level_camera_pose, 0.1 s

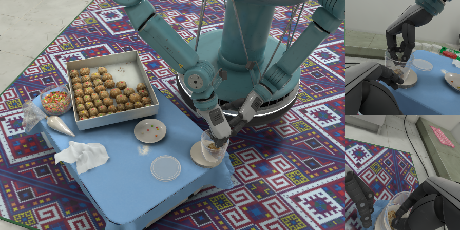R 137 788 668, -3 97 25, 50 23 -83, 0, tips 15 39 124, 16 57 125, 7 44 71. L 169 813 767, -77 63 10, 12 -1 99, 92, tips 15 6 125, 21 -101 125, 4 -100 125. Camera 851, 1 72 70, 100 -2 0
R534697417497597525550523417000t500500500i500500500m500500500 L542703442423563510512499599092t500500500i500500500m500500500

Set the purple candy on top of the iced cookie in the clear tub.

R534698417t500501500i500499499 Li500501500
